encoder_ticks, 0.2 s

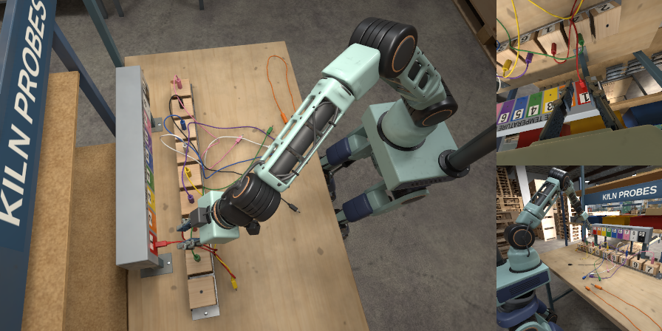R joints -2 41 36 79 -57 46 -118, 706 229 253, 56 -3 -83, 5 100 0, 30. Torso joints 383. Base. Camera 615 405 1008, -11 -40 -91, -98 17 4
2025,2518,2458,2948,1403,2576,700,30,383,0,0,2048

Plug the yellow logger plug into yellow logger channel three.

1973,2509,2438,2923,1439,2678,799,30,383,0,0,2048
